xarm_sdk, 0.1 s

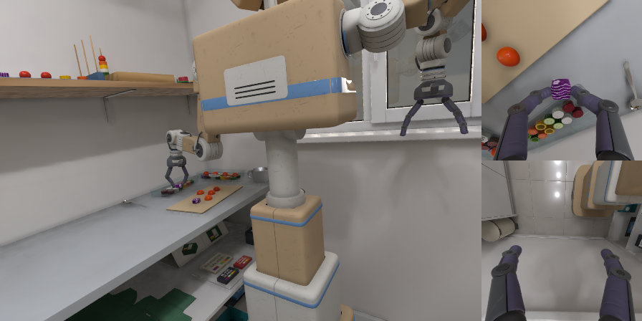R 248 -382 262, 0 0 -100, 0 100 0, 126, tips 0 -74 146, 0 74 147. L 77 627 75, 0 17 -98, -89 44 8, 26, tips 0 21 146, 0 -22 147. Base. Camera -714 -370 381, 79 59 -18, 58 -81 -12
right.set_servo_cartesian([248.3, -382.3, 262.0, 179.9, -0.1, 180.0])
right.set_gripper_position(850)
right.move_thumb(0.0, -74.4, 146.1)
right.move_index(0.0, 73.6, 146.7)
left.set_servo_cartesian([77.3, 627.1, 74.9, 175.5, 8.9, -117.0])
left.set_gripper_position(178)
left.move_thumb(0.0, 20.8, 146.1)
left.move_index(0.0, -22.3, 147.0)
base.move(0.0, 0.0, 0.0)

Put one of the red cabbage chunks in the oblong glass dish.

right.set_servo_cartesian([248.0, -382.3, 262.0, 179.9, -0.1, 179.9])
left.set_servo_cartesian([66.6, 691.4, 74.8, 173.1, 9.0, -134.5])
left.set_gripper_position(77)
left.move_thumb(0.0, 15.0, 144.3)
left.move_index(0.0, -13.3, 144.3)
